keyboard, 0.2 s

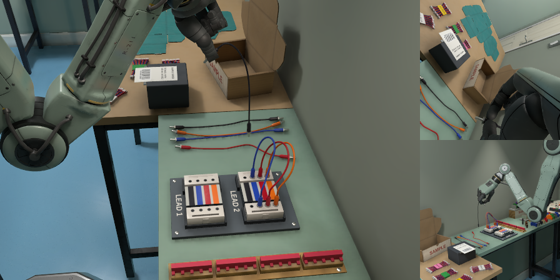R 11 369 712, 47 88 5, -10 0 100, 0, tips 22 44 130, 25 65 131, 8 55 76, -13 51 68. Base. Camera 633, 0 64 77, 100 -1 0

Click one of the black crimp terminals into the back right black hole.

-
